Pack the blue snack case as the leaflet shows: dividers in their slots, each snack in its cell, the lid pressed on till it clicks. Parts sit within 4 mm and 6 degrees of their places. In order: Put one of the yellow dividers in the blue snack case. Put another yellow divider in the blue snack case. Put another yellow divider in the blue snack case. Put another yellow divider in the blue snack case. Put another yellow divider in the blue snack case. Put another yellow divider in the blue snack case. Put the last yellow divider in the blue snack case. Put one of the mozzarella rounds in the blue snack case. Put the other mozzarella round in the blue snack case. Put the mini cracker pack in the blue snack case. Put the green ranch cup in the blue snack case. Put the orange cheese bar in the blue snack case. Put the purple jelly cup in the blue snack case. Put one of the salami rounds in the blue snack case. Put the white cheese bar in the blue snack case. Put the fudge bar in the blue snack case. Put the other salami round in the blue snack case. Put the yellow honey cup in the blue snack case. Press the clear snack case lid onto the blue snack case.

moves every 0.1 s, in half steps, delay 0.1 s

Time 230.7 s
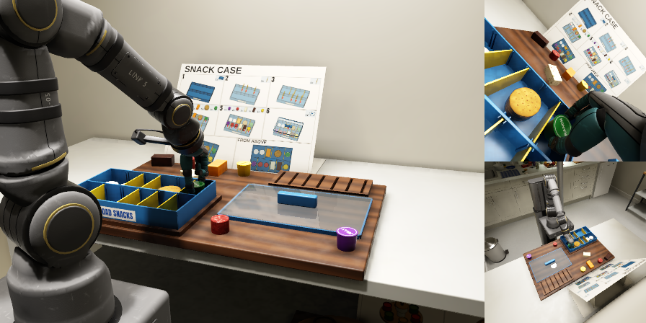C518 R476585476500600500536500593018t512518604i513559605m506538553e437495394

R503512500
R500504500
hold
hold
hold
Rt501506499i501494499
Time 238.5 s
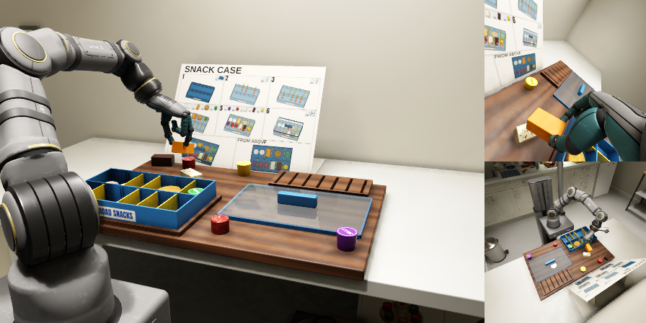C518 R463567504504599510593500463015t513519605i513556605m506537553e414514432

R419504417470498512500
R433510432474498511500
R453512451480500508500
R474510472
hold
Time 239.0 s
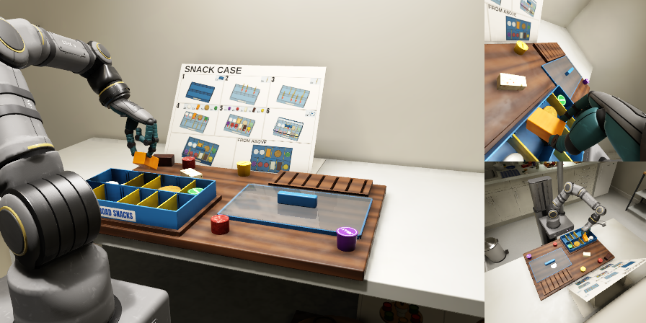C518 R446568487497599491593500464015t513519605i513556605m506538553e410509422

hold
R501500499
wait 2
R503504497501500501500
R503510497503500500500
R503530497
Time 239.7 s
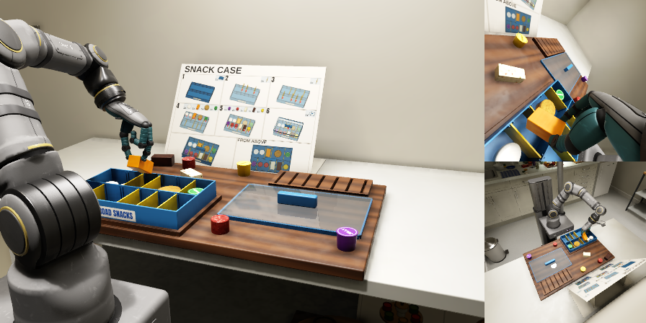C518 R445569486496599488593500464015t513519605i513556605m506538553e410509422

R504548499e496506507
R503560500e494510511
R503558500
R501540499
hold
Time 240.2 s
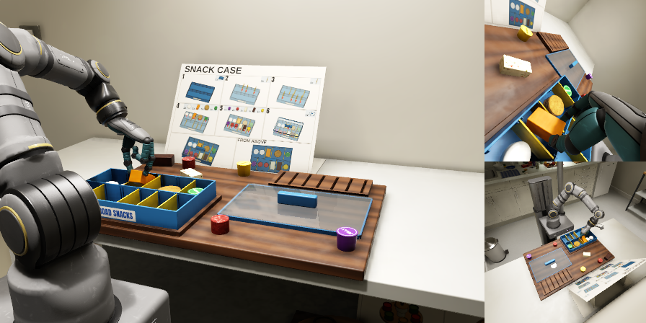C518 R445579486496599489593500464015t513519605i513556605m506538553e408511423

hold
hold
hold
R501498501t500506499i500494499
Rt500499500i500499500
